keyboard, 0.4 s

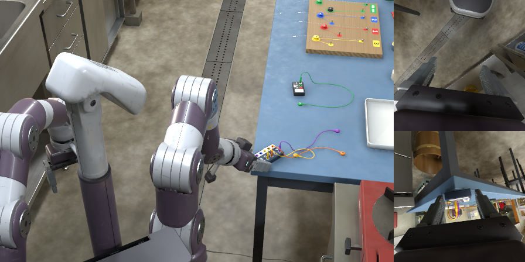R 145 1198 1289, 61 63 48, -62 0 78, 66. L -341 1136 1156, 0 100 0, -89 0 -46, 94. Camera 1216, -1 65 76, 100 2 0

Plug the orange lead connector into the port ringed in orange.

R> a7 r33 s4 k1 e5 j1 x4 L> d53 f6 w14 i2 q4 l9 x3
